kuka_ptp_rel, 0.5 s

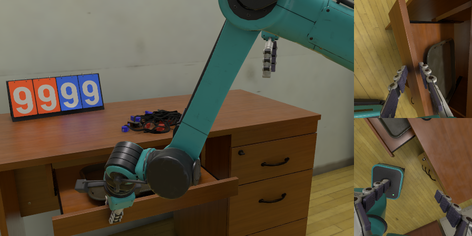R joints 25 0 116 0 90 -25, 386 -346 318, 0 0 -100, 0 -100 0, 116. L joints 2 65 156 32 64 35, 702 84 22, 46 -45 -76, 54 -54 64, 33. Torso joints 61. Camera 268 720 481, 36 -89 -28, -93 -37 -1

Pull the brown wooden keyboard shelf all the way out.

R: PTP_REL {A1 -0.02, A2 0.08, A3 0.02, A4 -0.01, A5 0.02, A6 0.02}
L: PTP_REL {A1 4.08, A2 -1.61, A3 4.69, A4 1.51, A5 2.26, A6 -3.72}
L: GRIP(0.2)
